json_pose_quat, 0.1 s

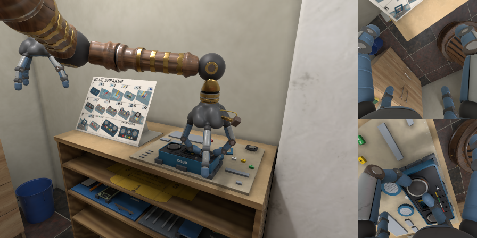R 570 -412 61, 1 0 -100, -14 99 0, 39, tips 0 -30 163, 131 0 168, 0 28 163, -131 0 168. L 610 296 262, 0 0 -100, 0 -100 0, 195, tips 0 110 179, 110 0 179, 0 -110 179, -110 0 179. Camera -52 -509 373, 91 29 -29, 30 -95 1
{"right": {"position": [0.570, -0.412, 0.061], "rotation": [0.004, -0.070, 0.998, 0.001], "gripper": 0.039, "thumb": [0.000, -0.030, 0.163], "index": [0.131, 0.000, 0.168], "middle": [0.000, 0.028, 0.163], "ring": [-0.131, 0.000, 0.168]}, "left": {"position": [0.610, 0.296, 0.262], "rotation": [0.000, 1.000, 0.000, -0.001], "gripper": 0.195, "thumb": [0.000, 0.110, 0.179], "index": [0.110, 0.000, 0.179], "middle": [0.000, -0.110, 0.179], "ring": [-0.110, 0.000, 0.179]}}

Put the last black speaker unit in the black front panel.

{"right": {"position": [0.570, -0.412, 0.062], "gripper": 0.036, "thumb": [0.000, -0.029, 0.163], "index": [0.132, 0.000, 0.168], "middle": [0.000, 0.027, 0.163], "ring": [-0.132, 0.000, 0.168]}, "left": {"position": [0.610, 0.297, 0.262]}}
